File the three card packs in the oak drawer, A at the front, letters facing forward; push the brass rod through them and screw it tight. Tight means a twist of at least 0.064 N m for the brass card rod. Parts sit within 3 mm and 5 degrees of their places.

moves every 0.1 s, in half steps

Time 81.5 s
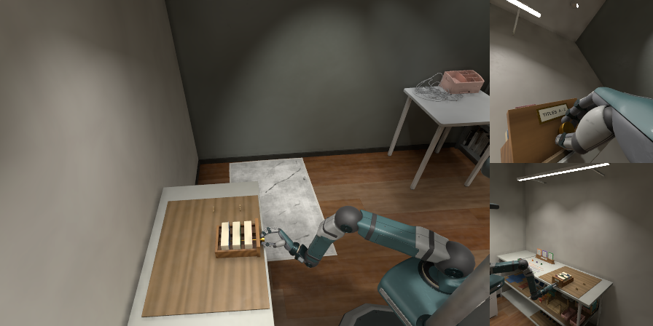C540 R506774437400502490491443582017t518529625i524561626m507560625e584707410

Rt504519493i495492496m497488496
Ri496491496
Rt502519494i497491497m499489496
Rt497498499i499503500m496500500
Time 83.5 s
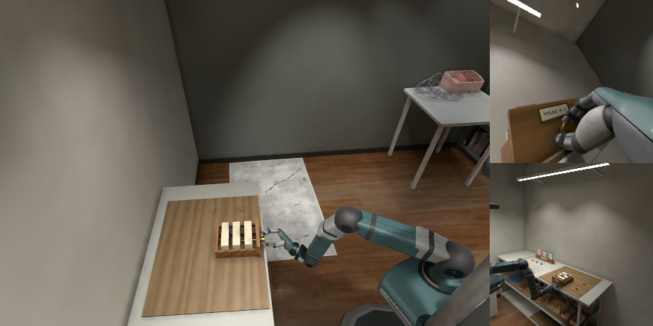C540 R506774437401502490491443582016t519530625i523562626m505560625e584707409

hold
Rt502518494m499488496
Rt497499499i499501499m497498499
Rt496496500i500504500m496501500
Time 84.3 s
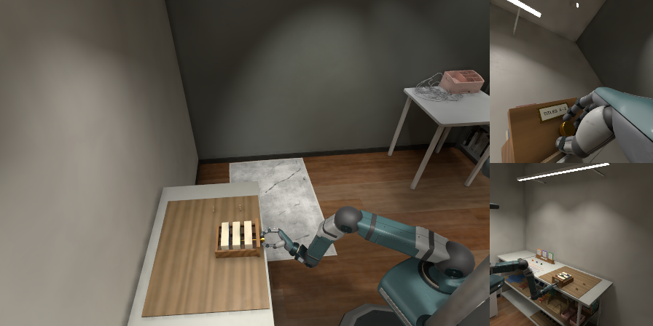C540 R506774437401502490491443582024t514526625i526566626m503563625e584707409

Rt489503500i509494500m509506500
Rt493506499i503493499m506501499
Rt499512498i497491498m502494498
Rt504517496i493489497m500489497
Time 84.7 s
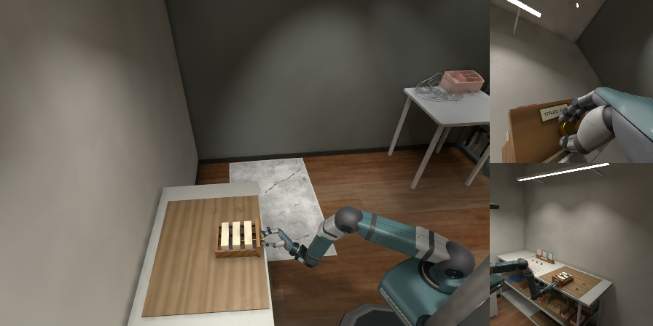C540 R506774436401502490491443582016t510530625i530557625m511565624e584707409

Rt508515497i494492498m498487497
Rm497488496
Rt508515496i495494498
Rt507517495i495493497m496488496
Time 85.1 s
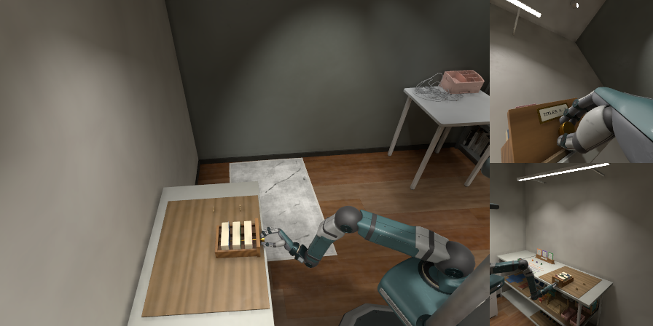C540 R506774437401502490491443582016t514529626i528558626m510563625e584707409

Rt506517494i494493497m496488496
Rt506518494i494493496m496488496
Ri494492497m496488496
Ri495492496m497488496
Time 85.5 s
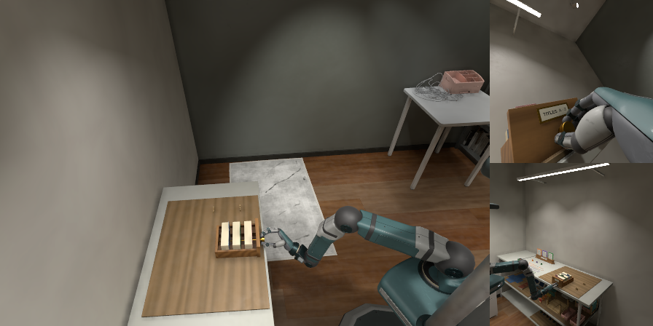C540 R506774437401502490491443582016t520530625i522562626m504559625e584707409

Rt502519493m499488496
Rt497500499i498501499m498498500
Rt497497499i499503500m497501500
Rt497495500i500504500m497502500
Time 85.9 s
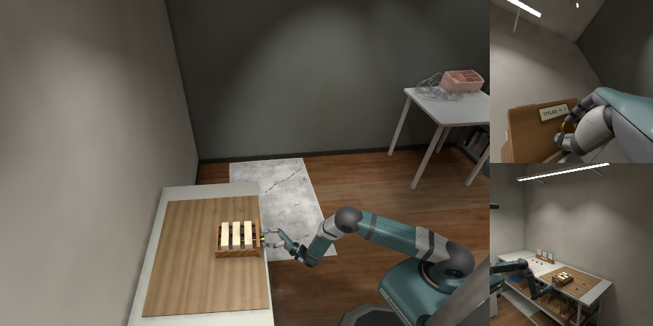C540 R506774437401502490491443582019t520528624i520565625m501558625e584707409

Rt496496500i502503500m498503500
Rt492498500i506500500m502505500
Rt488501500i510496500m507507500
Rt488503500i510493500m510507500
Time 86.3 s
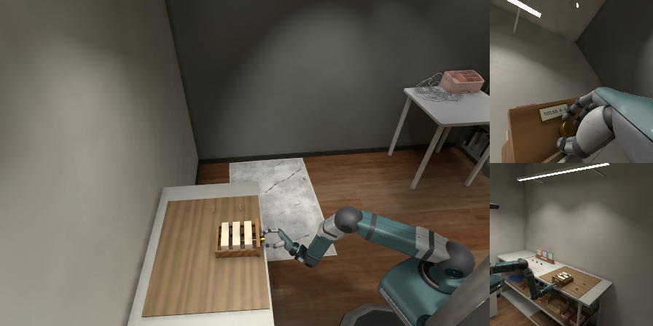C540 R506774437401502490491443582023t512527625i528565625m505565625e584707409

Rt491505500i506493500m508503500
Rt497509499i499492499m504496499
Rt502515497i494490498m500490497
Rt505518496i493489497m499488497
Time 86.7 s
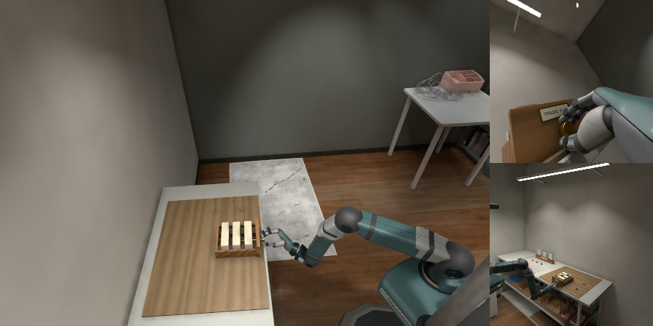C540 R506774436401502490491443582015t510531625i529557625m511565625e584707409

Rt508515497i495493498m498488496
Rt508515496m497488496
Rt508516495i495494497m496488496
Rt508517495i494494497m495488496
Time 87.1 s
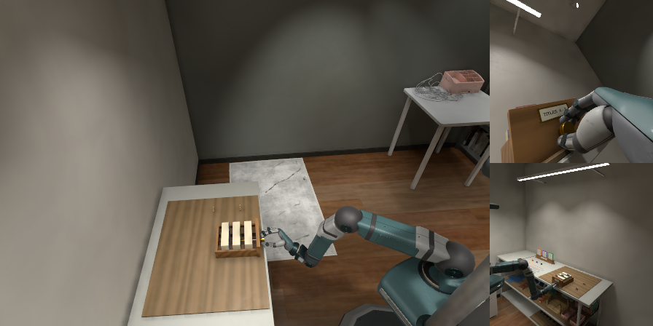C540 R506774437401502490491443582016t514529625i527559625m510563625e584707409

Rt507517494i494493497m495488496
Rt506518494i494493497m496487496
Ri495492496m497488496
Rt503519494i495491497m498488496
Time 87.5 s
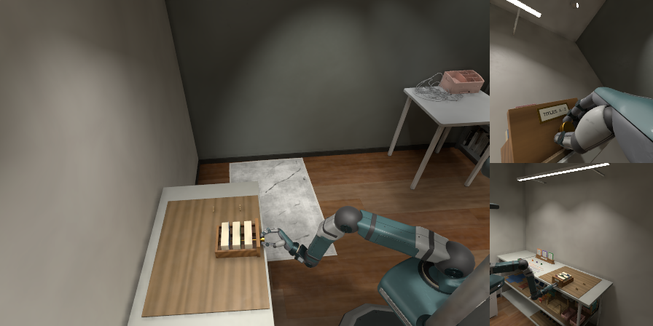C540 R506774437401502490491443582016t521530625i521562625m504559625e584707409

hold
Rt497498499i499502500m497499500
Rt496495499i501504499m496502500
Rm497503500
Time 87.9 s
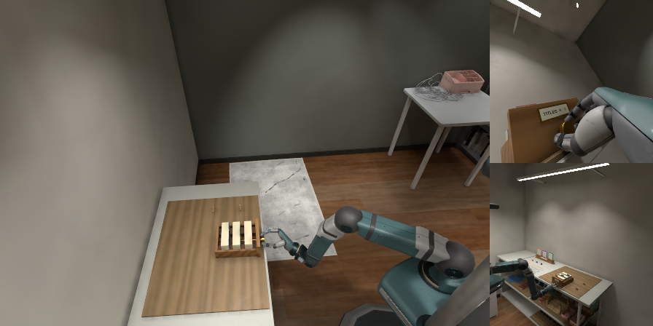C540 R506774437401502490491443582020t520527624i520566625m500558625e584707409

Rt494497500i505501500m501505500
Rt490499500i509498500m506507500
Rt487502500i510494500m509507500
Rt490504500i508493500m509504500
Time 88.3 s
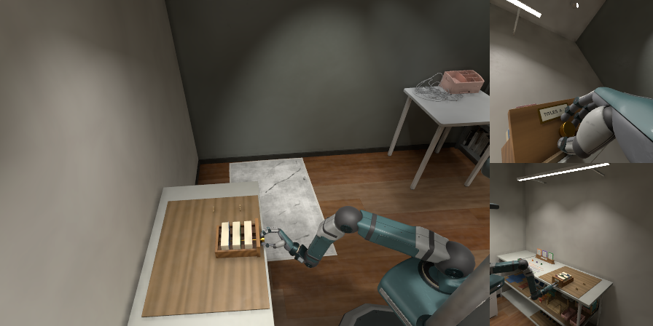C540 R506774437401502490491443582022t511527624i530563625m507566625e584707409

Rt494507500i502493500m505499499
Rt500513498i496491498m502492498
Rt504518496i493489497m499488497
Rt508515497i494493498m498487497
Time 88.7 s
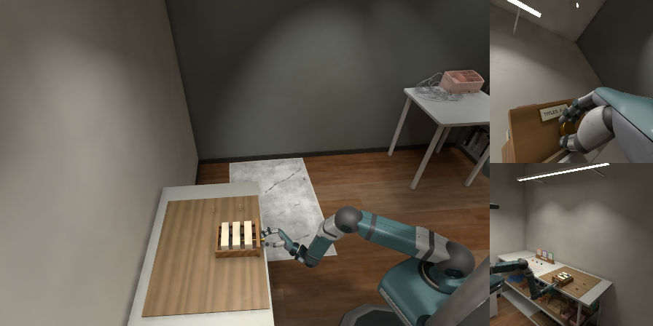C540 R506774436401502490491443582015t510530625i529557625m512564625e584707409

Rt508515496m497488496
Rt508516495
Rt507517495i495493497m496488496
Ri494493497m495488496
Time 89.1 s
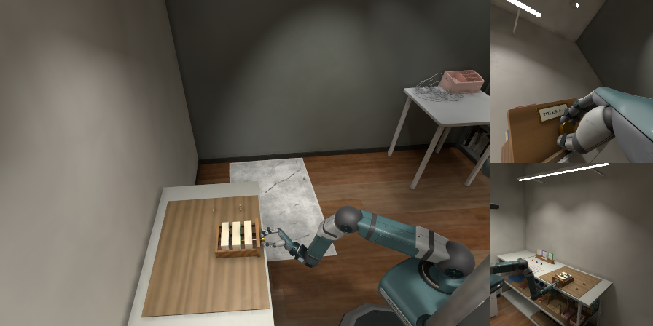C540 R506774437401502490491443582017t515529625i527559626m509562625e584707409

Rt506518494i494493496m495488496
Rt505519493i494492496m496488496
Rt504519493m498488496
Ri496491497m499488496
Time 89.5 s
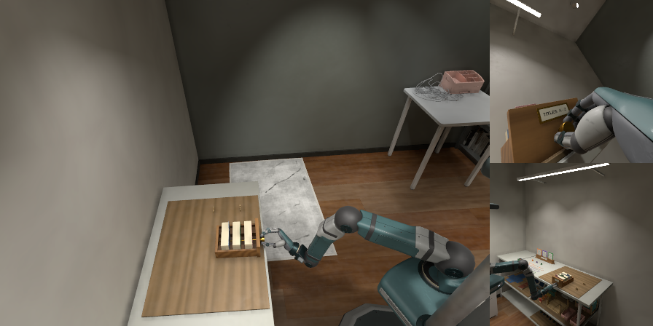C540 R506774437401502490491443582015t522530625i521562625m503558625e584707409

Rt497499500i498501500m498498500
Rt496496500i499504500m497501500
Rt496495500i501505500m497503500
Rt495497500i503502500m499504500
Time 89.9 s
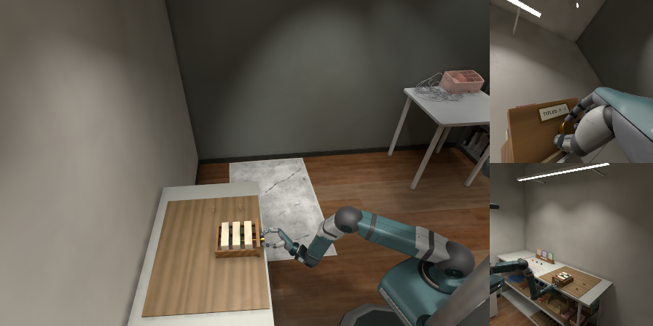C540 R506774437401502490491443582022t519526625i520567625m500559625e584707409

Rt492499500i507499500m503506500
Rt488501500i510495500m508507500
Rt488503500i510493500m510506500
Rt492505499i505493499m507502499
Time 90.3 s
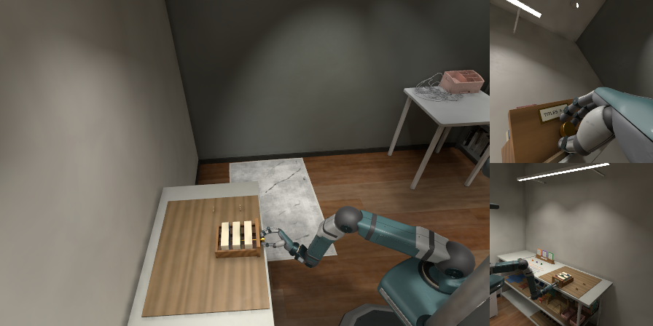C540 R506773436401502490491443582021t510528625i532561626m509567625e584707409

Rt498510498i498492498m503495498
Rt503516496i493490497m500489497
Rt505519495i493490497m499488497
Rt508515497i495493499m497488497
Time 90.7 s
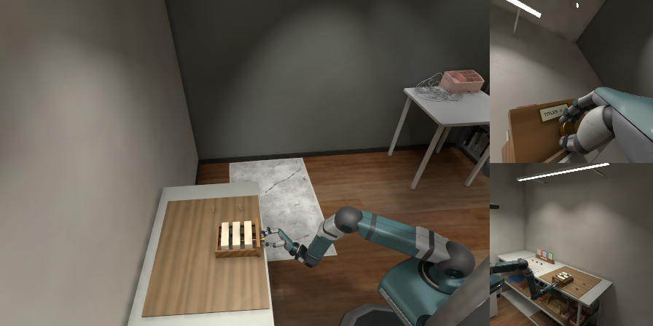C540 R506774436401502490491443582015t510530625i528557625m512564624e584707409

Rt508515496i496494498
Rt508516495i495494497m496488496
Rt507517495i494494497m496488496
Rt506518494i494493497m496488496
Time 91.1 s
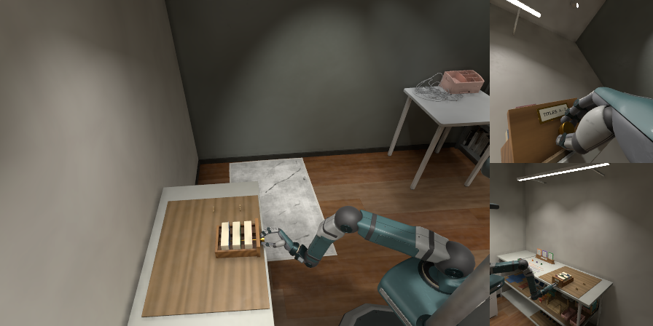C540 R506774437401502490491443582017t517529625i525560625m508561625e584707409

Ri494492497m496488497
Rt504519493m497488496
Ri496491496m498489496
Rm500490496
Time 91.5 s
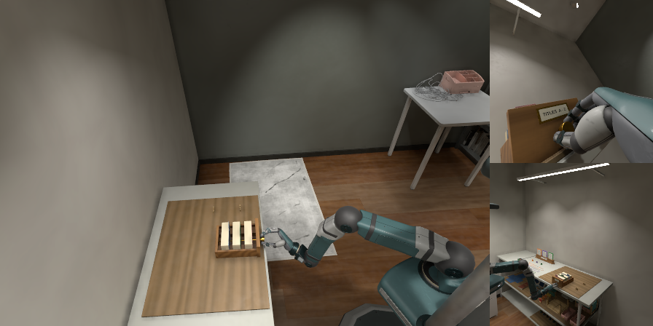C540 R506774437400502490491443582014t523530625i520562625m503556624e584707410

Rt496498499i499503499m497501500
Rt495495500i500505500m496503501
Rt494495500i502504500m497504500
Rt492497500i506501500m501506500
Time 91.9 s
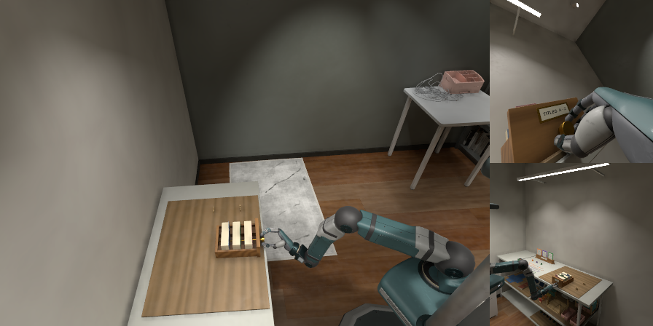C540 R506774437401502490491443582023t518526624i521567625m500560625e584707409

Rt489500500i509497500m506507500
Rt488503500i510494500m510507500
Rt491504500i507493500m509504500
Rt496508499i501492499m505497499
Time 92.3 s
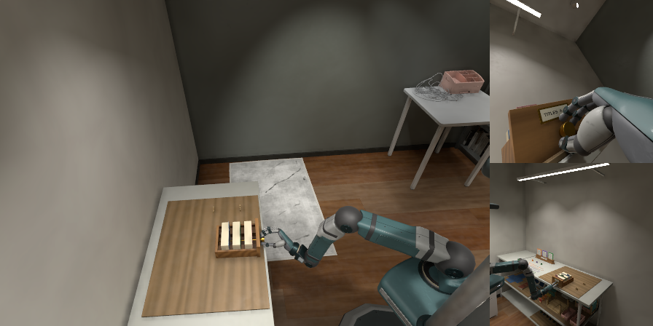C540 R506773436401502490491443582020t510529625i532560625m510567625e584707409

Rt501514497i495490498m501491498
R499502502t505518496i493489497m499488497
Rt508515497i494493498m497488496
Rm497488496
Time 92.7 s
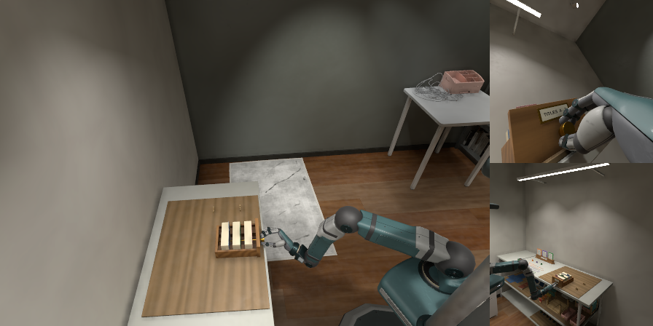C540 R506774437401502490491443582016t512530625i528557625m511563625e584707409

Rt508516496i495494498m496488496
Rt507517495i495494497m496488496
Rt507518494i494493497m495488496
Rm496488496
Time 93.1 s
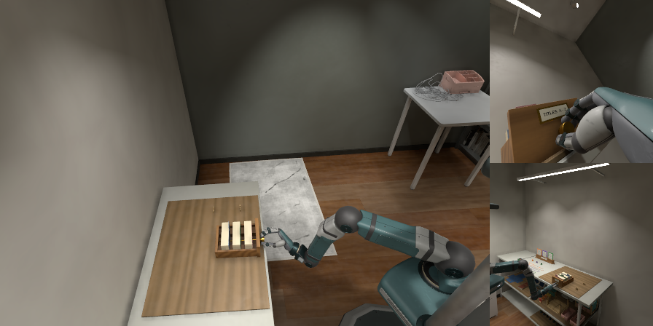C540 R506774437401502490491443582017t517529625i524561625m507561625e584707409

Rt505519493i495492496m497488496
Ri495491496m498488496
hold
Rt497499499i498502500m497499500
